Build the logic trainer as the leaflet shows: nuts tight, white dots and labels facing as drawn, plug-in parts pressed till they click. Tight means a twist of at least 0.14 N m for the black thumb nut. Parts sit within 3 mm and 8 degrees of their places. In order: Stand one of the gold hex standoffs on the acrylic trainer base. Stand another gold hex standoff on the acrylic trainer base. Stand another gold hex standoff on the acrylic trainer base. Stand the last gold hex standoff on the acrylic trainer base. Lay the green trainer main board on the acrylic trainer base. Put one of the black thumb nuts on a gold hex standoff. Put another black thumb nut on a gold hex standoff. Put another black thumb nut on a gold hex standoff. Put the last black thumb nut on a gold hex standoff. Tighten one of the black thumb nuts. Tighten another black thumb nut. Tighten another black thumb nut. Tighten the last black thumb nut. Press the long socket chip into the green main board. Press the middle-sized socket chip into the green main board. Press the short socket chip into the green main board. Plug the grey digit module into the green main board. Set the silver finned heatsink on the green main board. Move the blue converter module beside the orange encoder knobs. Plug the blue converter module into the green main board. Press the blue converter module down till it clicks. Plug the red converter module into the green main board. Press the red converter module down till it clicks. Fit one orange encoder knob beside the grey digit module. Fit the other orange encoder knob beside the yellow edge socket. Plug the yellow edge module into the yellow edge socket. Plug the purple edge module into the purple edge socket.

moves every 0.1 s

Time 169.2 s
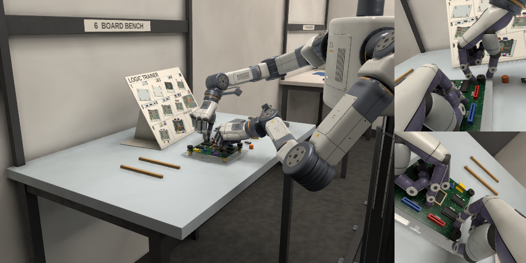C515 R507595584500600500447500415009t506530624i525564626m506545570r490541562l478541556e582538655 L521596568467580550592540497000t521456581i517449625m506456574r490460566l478461559e566577460

Rt492507500i507493500
Rt500509500i500492499
Rt507511499i495489497
Rt510511498i494489496
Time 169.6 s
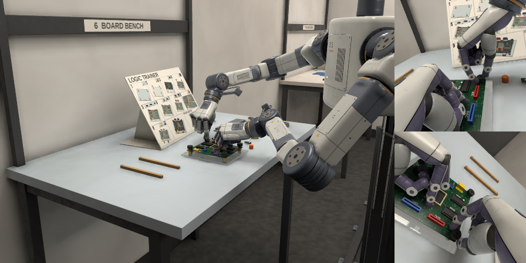C515 R507595584500600500447500415000t504539624i527557626m506545570r490541562l478541556e582538655 L521596568467580550592540497000t521456581i517449625m506456574r490460566l478461559e566577460

Rt509506499i495492497
Rt509505499
Rt509506499i495492497
Rt510506498i495492497
Rt510507497i494491496
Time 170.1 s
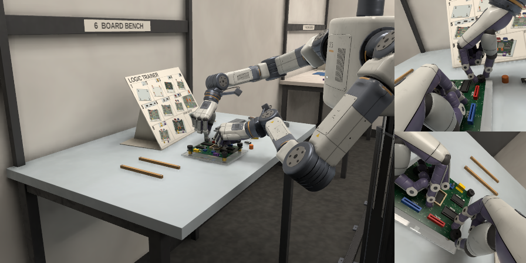C515 R507595584500600500447500415001t506536624i524559626m506545570r490541562l478541556e582538655 L521596568467580550592540497000t521456581i517449625m506456574r490460566l478461559e566577460

Rt511508497i495490496
Rt511509497i496489496
Rt510510497i497489497
hold
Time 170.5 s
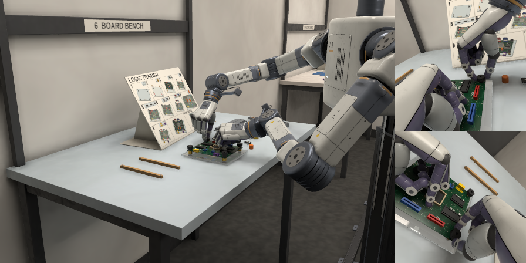C515 R507595584500600500447500415005t512533624i517561626m506545570r490541562l478541556e582538655 L521596568467580550592540497000t521456581i517449625m506456574r490460566l478461559e566577460

Rt505498500i498502500
Rt504495500i499504500 Li499494501
Rt503495500
Rt496497500i504502500
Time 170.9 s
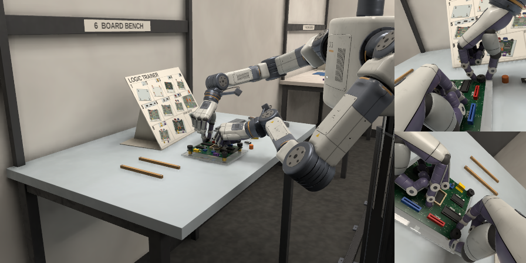C515 R507595584500600500447500415010t516529624i515565626m507545570r490541562l478541556e582538655 L521596568467580550592540497000t521456581i517449625m506456574r490460566l478461559e566577460

Rt489501500i510499500
Rt486505500i513496500 Li498494501
Rt490508499i510494499 L497516500
Rt497509500i503492499
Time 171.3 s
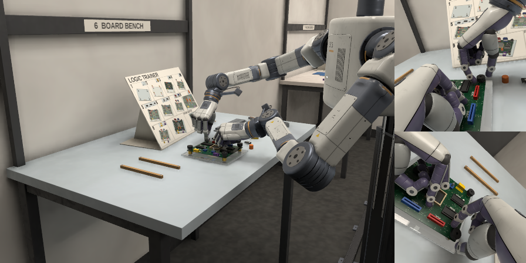C515 R507595584500600500447500415006t502532624i528561626m506545570r490541562l478541556e582538655 L521596568467580550592540497000t521456581i517449625m506456574r490460566l478461559e566577460

Rt505510499i497490498
Rt509511499i494489497
Rt510506499i495491497
Ri495492497
Rt509505499i495492497
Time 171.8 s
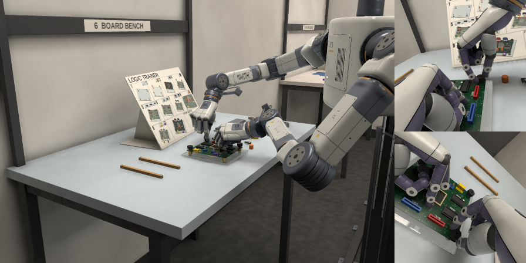C515 R507595584500600500447500415000t505538624i526558626m506545570r490541562l478541556e582538655 L521596568467580550592540497000t521456581i517449625m506456574r490460566l478461559e566577460

Rt510506498
Rt511506498i495491496
Rt512507497i495491496
Ri494490496
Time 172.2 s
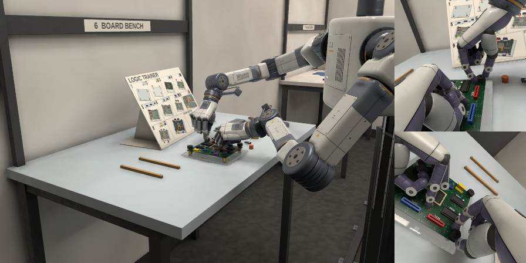C515 R507595584500600500447500415001t506536623i522560626m506545570r490541562l478541556e582538655 L521596568467580550592540497000t521456581i517449625m506456574r490460566l478461559e566577460

Rt512508497
R499502501
Rt508508498i500490497
Rt507503499i499496498
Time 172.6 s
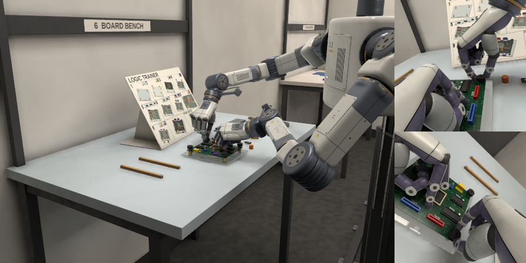C515 R507595584500600500447500415003t509534623i516561626m506545570r490541562l478541556e582538655 L521596568467580550592540497000t521456581i517449625m506456574r490460566l478461559e566577460

Rt507495501i498504500
Rt507494501i498505500
hold
Rt501498500i500502500
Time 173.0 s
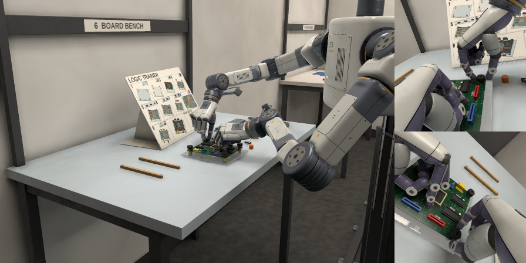C515 R507595584500600500447500415011t516529624i515565626m507545570r490541562l478541556e582538655 L521596568467580550592540497000t521456581i517449625m506456574r490460566l478461559e566577460

Ri501501500
Rt499499500
Rt500499500i499500500m500500501
Rt499499500i499500500m500500502r500500502l500500502
Rr500499503 Li499495501
Rt499498500i500502500m500500502r500499503
R498502501500500499500r500500502l500500501
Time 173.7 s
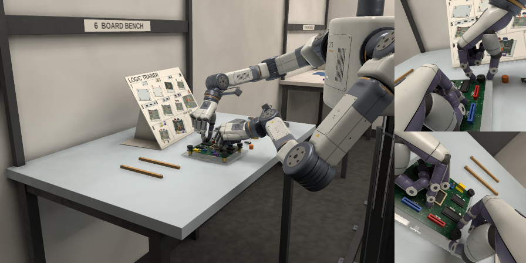C515 R507595584500600500447500415013t515527624i515567626m507545572r490540565l478540558e582538655 L521596568467580550592540497000t521456581i517449625m506456574r490460566l478461559e566577460

Rt500505500i501494500m500499503l501499502
R498503501t500505500i500494500
Rt500505500i500493499l501499501
Rt500504500i500498499
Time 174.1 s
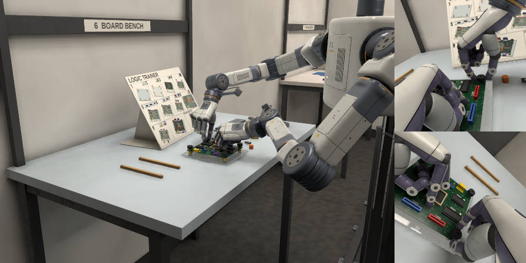C515 R508595584500600500447500415007t515531624i515563626m507544575r490540566l479539560e582538655 L521596568467580550592540497000t521456581i517449625m506456574r490460566l478461559e566577460

Rt500499500i500497499
Rt501510497i502487496m500500498r500500499l500500499
Rt502522492i504475491m500500497r500500497l500500497
Rt504530487i507468485m500500497
Ri506469485m500500497r500500497l501500497
Rt504530487i506469485m500500497r500500497l501501498
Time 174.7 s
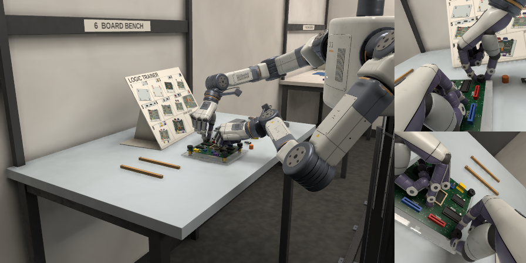C515 R507595584500600500447500415004t515533624i516561625m507544571r490540562l479539556e582538655 L521596568467580550592540497000t521456581i517449625m506456574r490460566l478461559e566577460

Rm500500497l501501498 Li498495501
Rm500500497r500500497l500500498
hold
Rm500500497r500501497l500500498
hold
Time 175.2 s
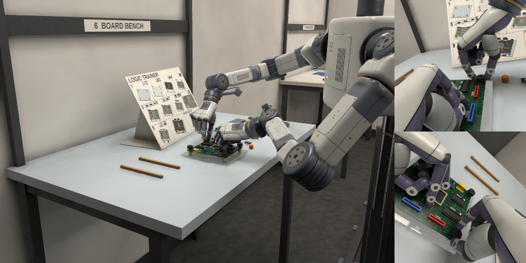C515 R507595584500600500447500415004t515533624i516561625m507544566r490541558l479540553e582538655 L521596568467580550592540497000t521456581i517449625m506456574r490460566l478461559e566577460

Rm500500497r500501498l500501498
hold
Rm500501498r500501499l500501499
hold
hold
Rt505529487m500500499r499501499
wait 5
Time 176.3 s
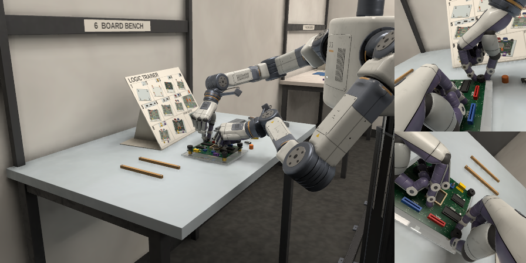C515 R507595584500600500447500415004t515533624i516561625m507545563r490543556l478541551e582538655 L521596568467580550592540497000t521456581i517449625m506456574r490460566l478461559e566577460

R499501501500506500500
R499501501500512500500
R499501500500515500500
R499502500500516499500
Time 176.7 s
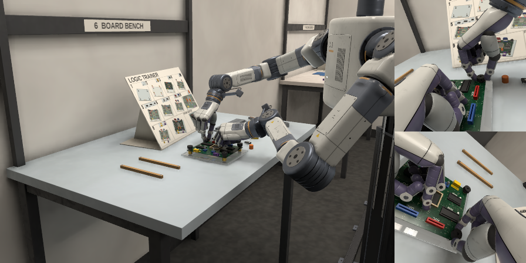C515 R508595584500600500434500425004t513533624i516561625m507545563r490543556l478541551e583537656 L521596568467580550592540497000t521456581i517449625m506456574r490460566l478461559e566577460

R499501500500516499500e502497502
R498501500500516500500
R498501501500515500500t510529487
R499502500500513500500
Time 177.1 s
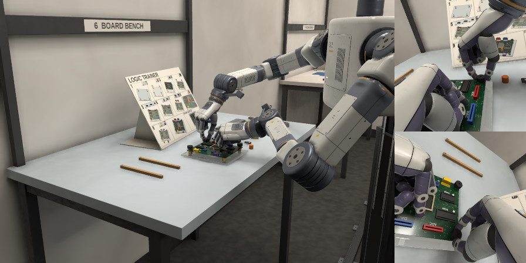C515 R508595584500600500419500441004t511534623i516560625m507545563r490543556l478541551e584537656 L521596568467580550592540497000t521456581i517449625m506456574r490460566l478461559e566577460

R499502500500511499500
R499501500500510499500t512529487
R499501500500510499500
R499502500500509500500
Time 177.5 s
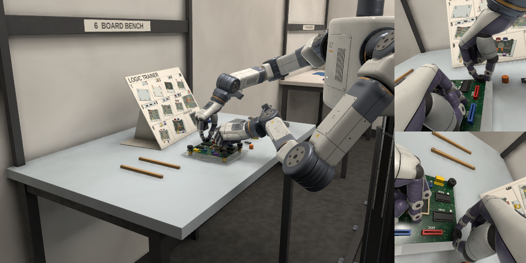C515 R508595584500600500412500453004t510534623i517560625m507545563r490543556l478541551e585538656 L521596568467580550592540497000t521456581i517449625m506456574r490460566l478461559e566577460

R499502499500507500500
R499501499500504499500t514530487
R499501500500503499500
R499502500500503499500
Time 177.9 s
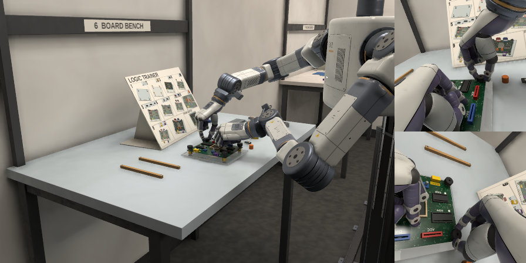C515 R507595584500600500409500459004t511533623i517560625m507545563r490543556l478541551e585539656 L520596568467580550592540497000t521456581i517449625m506456574r490460566l478461559e566577460

R499502499500503500500t515530486
R499502499500503499500
R499501499500503499500
R499501499500503499500
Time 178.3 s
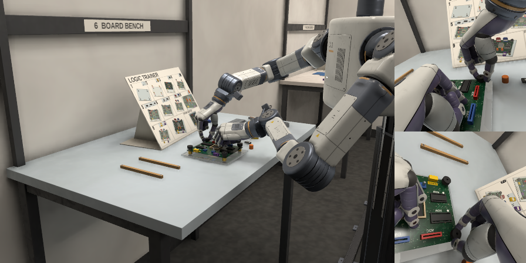C515 R507595584501600500407501463004t513533624i517560625m507545563r490543556l478541551e584540655 L521596568467580550592540497000t521456581i517449625m506456574r490460566l478461559e566577460

R500502498500503500500i505471486
R500502498500503500500
R499501499500503499500
R499501499499503499500
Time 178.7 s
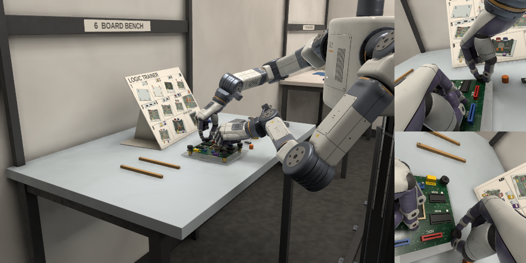C515 R507595584500600500406501467004t513533624i516560625m507545563r490543556l478541551e584540655 L521596568467580550592540497000t521456581i517449625m506456574r490460566l478461559e566577460

R499501499499505500500
R499501499500507500500
R499501498500507499500t514531486
R499501498500505499500
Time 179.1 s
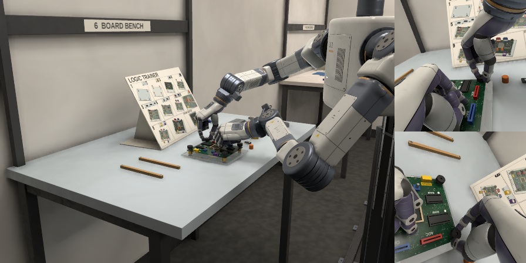C515 R507595584500600500403500475004t514533624i516560625m507545563r490543556l478541551e584541654 L520596568467580550592540497000t521456581i517449625m506456574r490460566l478461559e566577460

R498502501500498500500
hold
hold
hold
hold
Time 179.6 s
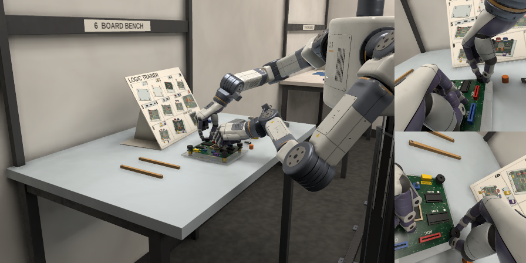C515 R507595585500600501404500473004t517533624i516560625m507545563r490543556l478541551e584541655 L521596568467580550592540497000t521456581i517449625m506456574r490460566l478461559e566577460

R498502501
hold
R498502500t509530486i506472487
Rt504529486
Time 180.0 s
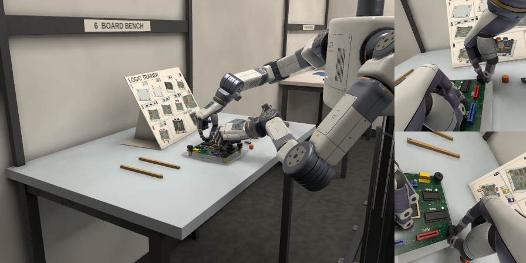C515 R507595586500600501404500473001t521535623i516558625m507545563r490543556l478541551e585541655 L521596568467580550592540497000t521456581i517449625m506456574r490460566l478461559e566577460

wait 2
Rt502515495i502486495
Rt501500500i500499500
Rt501498500i500502500
Rt501497500i500503500 Li499496500
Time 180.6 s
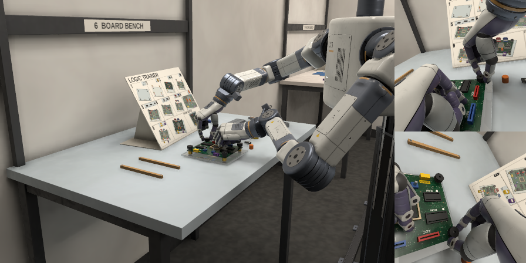C515 R507595585500600501404500473006t520531624i516560625m507545563r490543556l478541551e585541655 L521596568467580550592540497000t521456581i517449625m506456574r490460566l478461559e566577460

Rt500495500i500506500m500500502r500499502l500499502
Rt498494500i500507500m500497504r501497503l500499504
Rt496495500m499500505r500498506l500499503
Rt496498500m499500506r500499504l501499505
